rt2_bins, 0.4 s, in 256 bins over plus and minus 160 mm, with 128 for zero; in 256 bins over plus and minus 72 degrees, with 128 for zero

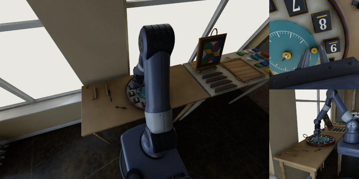R 452 -41 52, 0 1 -100, -7 100 1, 27. Base. Camera 10 131 734, 56 -18 -81, -30 -95 0

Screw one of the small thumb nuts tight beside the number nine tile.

0 128 128 128 128 128 139 254 128 128 128
